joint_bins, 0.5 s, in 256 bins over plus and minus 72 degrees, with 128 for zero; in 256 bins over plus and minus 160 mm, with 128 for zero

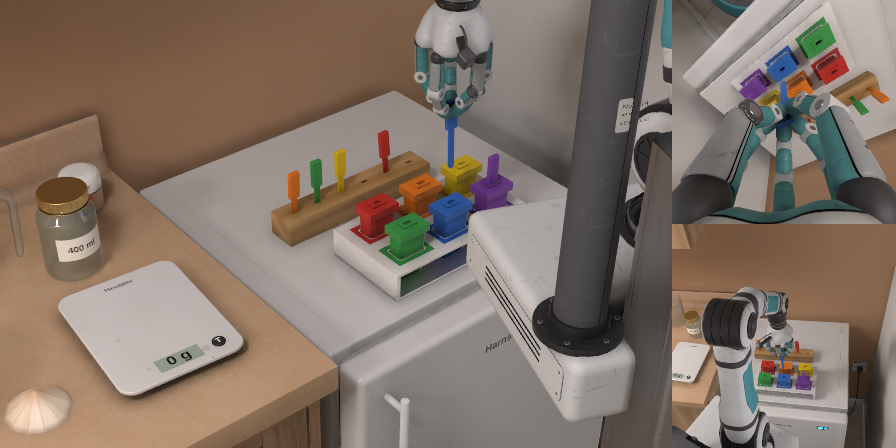R joints -18 5 125 0 50 -4, 448 125 253, 0 0 -100, 93 38 0, 5, tips 0 -9 146, 15 -6 146, 6 9 146, -6 9 146, -13 -4 147. Torso joints 769. Base. Camera -811 638 1001, 79 -22 -57, -27 -96 -1

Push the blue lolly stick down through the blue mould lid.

130 131 134 130 117 121 0 128 128 128 128 128 128 129 127 128 128 128 128 128 127 128 128 128 128 128
